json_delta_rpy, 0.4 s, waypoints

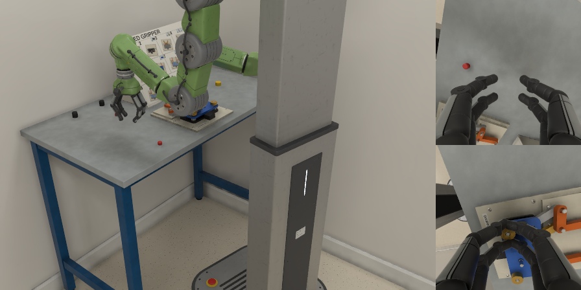R 378 23 56, 0 0 -100, 100 6 0, 0, tips 20 -6 147, 18 2 143, -18 6 146, -18 1 143. L 423 269 91, 1 0 -100, 81 59 0, 36, tips 18 26 146, 18 -26 147, -18 -27 147, -18 27 147. Base. Camera -922 957 776, 68 -55 -48, -63 -77 -1

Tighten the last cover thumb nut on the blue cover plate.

{"right": {"position": {"x": -1.6, "y": -0.4, "z": 0.5}, "rotation": {"roll": -0.2, "pitch": 0.2, "yaw": 0.0}, "grip": 0.13, "thumb": {"thumb_x": -1.5, "thumb_y": -10.9, "thumb_z": -0.2}, "index": {"index_x": 0.0, "index_y": 14.8, "index_z": 3.8}, "middle": {"middle_x": 0.0, "middle_y": 9.9, "middle_z": 0.0}, "ring": {"ring_x": 0.0, "ring_y": -17.4, "ring_z": 3.8}}, "left": {"position": {"x": 0.0, "y": -0.1, "z": 0.1}, "thumb": {"thumb_x": 0.0, "thumb_y": 0.6, "thumb_z": 0.1}, "index": {"index_x": 0.0, "index_y": 0.1, "index_z": 0.0}, "middle": {"middle_x": 0.0, "middle_y": -0.2, "middle_z": 0.2}, "ring": {"ring_x": 0.0, "ring_y": -0.2, "ring_z": 0.0}}, "base": {"forward": -0.1, "left": 0.1, "turn_left": 0.0}}
